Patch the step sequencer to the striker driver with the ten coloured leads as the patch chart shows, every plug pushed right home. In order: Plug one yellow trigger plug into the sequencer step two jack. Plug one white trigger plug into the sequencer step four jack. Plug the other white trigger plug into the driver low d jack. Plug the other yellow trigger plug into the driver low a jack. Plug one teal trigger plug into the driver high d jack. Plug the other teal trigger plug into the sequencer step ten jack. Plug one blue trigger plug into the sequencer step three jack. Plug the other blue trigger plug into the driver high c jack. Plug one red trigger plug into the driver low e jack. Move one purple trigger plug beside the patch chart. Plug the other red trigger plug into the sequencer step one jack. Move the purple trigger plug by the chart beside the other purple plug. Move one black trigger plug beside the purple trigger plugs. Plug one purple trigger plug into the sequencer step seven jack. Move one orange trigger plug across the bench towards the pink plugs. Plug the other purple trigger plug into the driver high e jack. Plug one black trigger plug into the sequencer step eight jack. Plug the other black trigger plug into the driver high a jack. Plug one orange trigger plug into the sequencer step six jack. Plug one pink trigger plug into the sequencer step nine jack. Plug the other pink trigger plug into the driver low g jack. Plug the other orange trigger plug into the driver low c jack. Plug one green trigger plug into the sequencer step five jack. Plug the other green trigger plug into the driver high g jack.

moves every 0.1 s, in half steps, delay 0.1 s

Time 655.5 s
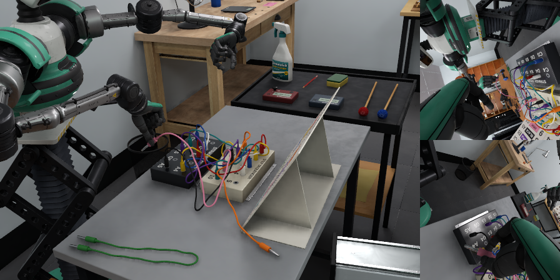C528 R451640535526597497508501600002t515535625i516558625m507545563r490542556l478542550e389587446 L507619618524543413596501527008t515470624i515437625m506457574r490460566l478461559e440580656

R542500561497514463500e555534528
R548506557494512463500
R550508555494514463500
R549512551492514464500
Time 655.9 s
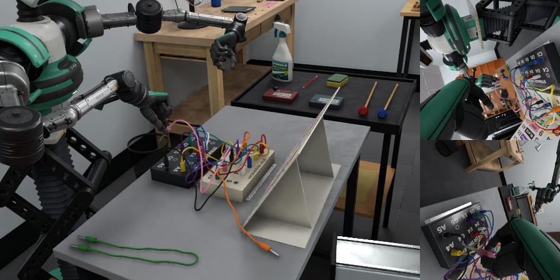C528 R460638547548587491517501598002t515535625i516558625m507545563r490542556l478542550e400593451 L507619618524543413596501527008t515470624i515437625m506457574r490460566l478461559e440580655

R544520547491512465500
R538532537490512468500
R524552525494510473500
R512566511494508477500
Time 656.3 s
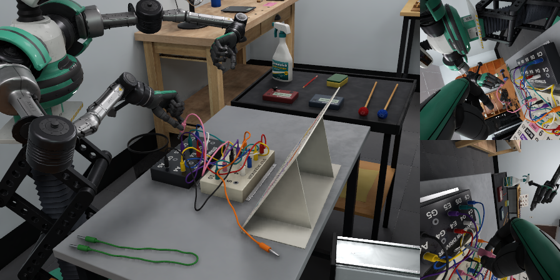C528 R471643557568571480527501596002t515535625i516558625m507545563r490542556l478542550e411607462 L507620618524543413596501527008t515470624i515437625m506457574r490460566l478461559e440580655

R505562504494506485500
R501544502495504489500
R500524500
R500510500
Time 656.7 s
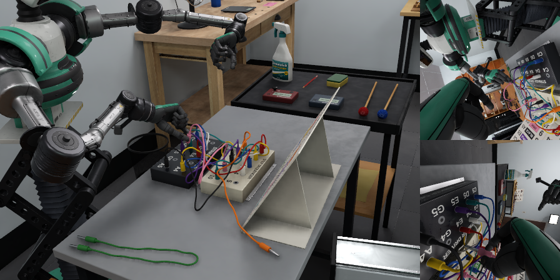C528 R472653558573563476531501595002t515535625i516558625m507545563r490542556l478542550e409614465 L507619618524543413596501527008t515470624i515437625m506457574r490460566l478461559e440580655

hold
hold
hold
hold
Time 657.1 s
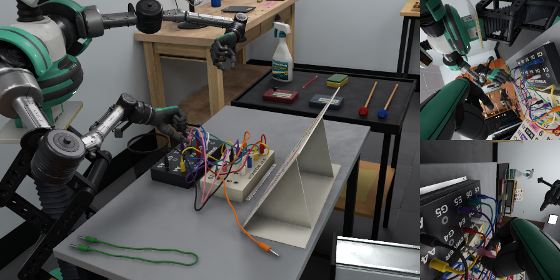C528 R473654558574563475531501595002t515535625i516558625m507545563r490542556l478542550e409614465 L507619618524543413596501527008t515470624i515437625m506457574r490460566l478461559e440580655

hold
hold
hold
hold
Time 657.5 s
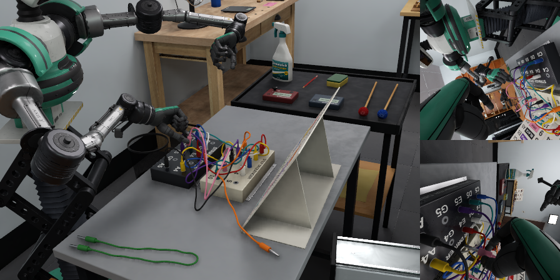C528 R473654558574563475531501595002t515535625i516558625m507545563r490542556l478542550e409614465 L507619618524543413596501527008t515470624i515437625m506457574r490460566l478461559e440580655

hold
hold
Rt500515495i503486495r500501500
hold
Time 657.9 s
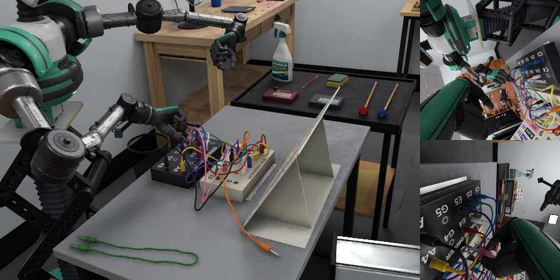C528 R473654558574563475531501595002t515535625i516558625m507545563r490542556l478542550e409614465 L507619618524543413596501527008t515470624i515437625m506457574r490460566l478461559e440580655

hold
hold
hold
hold
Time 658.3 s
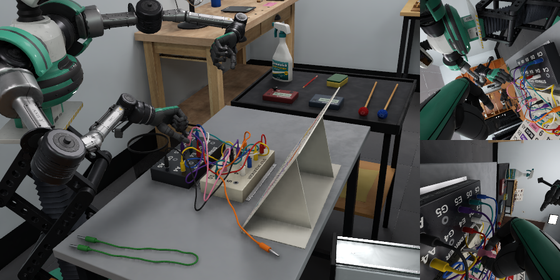C528 R473654558574563475531501595001t514535624i517558625m507545563r490543556l478542550e409614465 L507619618524543413596501527008t515470624i515437625m506457574r490460566l478461559e440580655

hold
hold
hold
R506506498505500497500
R512512497508500497500t503514495
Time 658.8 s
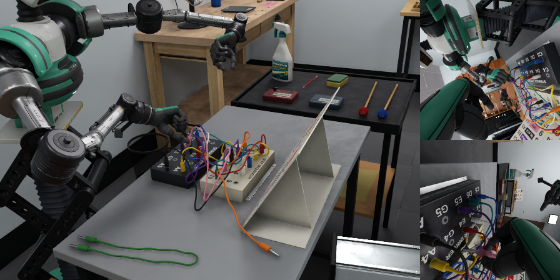C528 R473654558574563475531501595001t514535624i517558625m507545563r490543556l478542550e409614465 L507619618524543413596501527008t515470624i515437625m506457574r490460566l478461559e440580655

R511522495508500497500
R508526497505500497500e494506499
R502528499
R502520499
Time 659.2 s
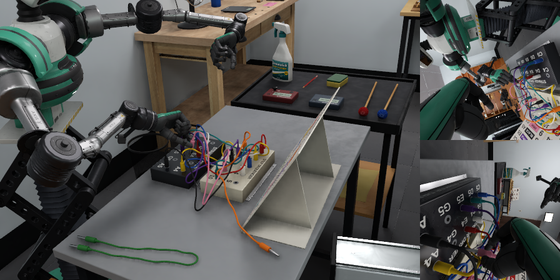C528 R475658558575563478531496595001t515535624i517558625m507545563r490543556l478542550e407615465 L507619618524543413596501527008t515470624i515437625m506457574r490460566l478461559e440580655

R498512501
hold
hold
hold
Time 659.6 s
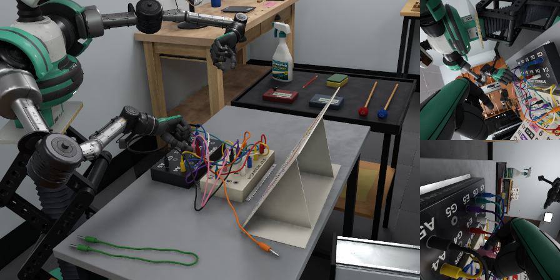C528 R475661558575562478531496595001t515535624i517558625m507545563r490543556l478542550e407616465 L507619618524543413596501527008t515470624i515437625m506457574r490460566l478461559e440580655

R500496500500508500500
R500492500500516500500
R500488500500524500500
R501486502498528501500
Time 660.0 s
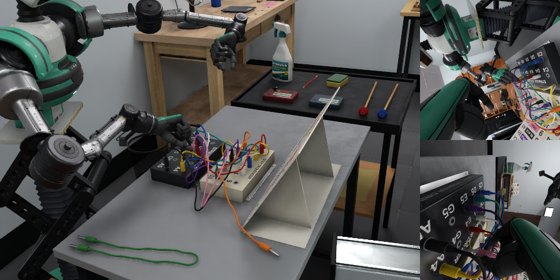C528 R475660557573562473538496592001t515535624i517558625m507545563r490543556l478542550e408617466 L507619618524543413596501527008t515470624i515437625m506457574r490460566l478461559e440580655

R501486502498526501500
R501490502500522500500
R500494500499512498500
hold
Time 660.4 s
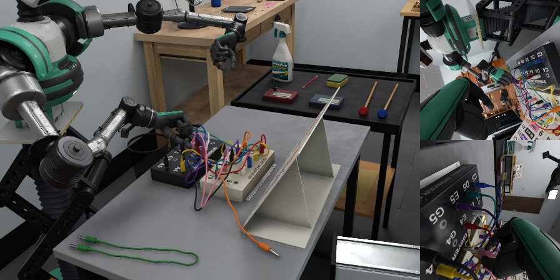C528 R475658557567563461553496585001t515535624i517558625m507545563r490543556l478542550e410622472 L507619618524543413596501527008t515470624i515437625m506457574r490460566l478461559e440580655

hold
hold
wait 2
R497502499504502495500
R497506499507502488500
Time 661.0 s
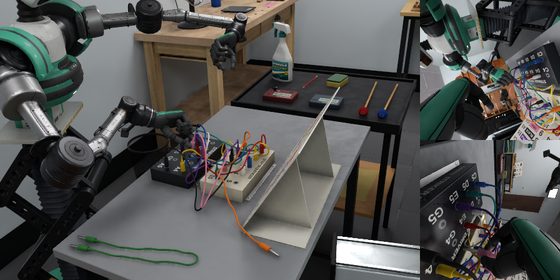C528 R475657557568562460554496584001t515535624i517558625m507545563r490543556l478542550e410622473 L507619618524543413596501527008t515470624i515437625m506457574r490460566l478461559e440580655

R496510501510502483500
R496512501511500480500
R496514501507500485500
R496514501
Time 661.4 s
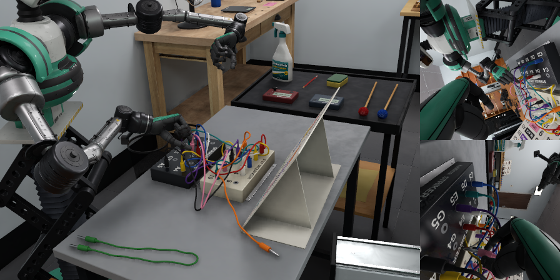C528 R474660557574556464553483583001t515535624i517558625m507545563r490543556l478542550e406625472 L507619618524543413596501527008t515470624i515437625m506457574r490460566l478461559e440580655

R498510501501500497500
hold
R500500500
hold
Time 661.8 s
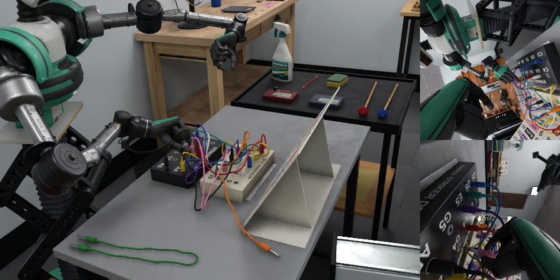C528 R474661557575555464553483583001t515535624i517558625m507545563r490543556l478542550e405626472 L507619618524543413596501527008t515470624i515437625m506457574r490460566l478461559e440580655

hold
R500504500
R502508499
R500510500
R500508500e503498501
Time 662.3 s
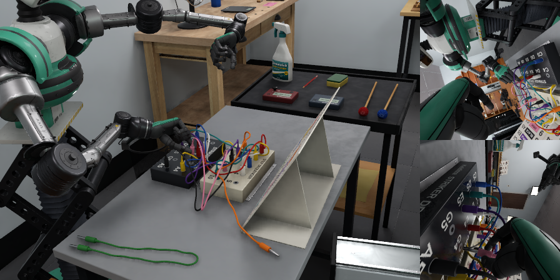C528 R474662557575555464553483583001t515535624i517558625m507545563r490543556l478542550e405626472 L507619618524543413596501527008t515470624i515437625m506457574r490460566l478461559e440580655

R500508500e504498499
R500506500
hold
hold
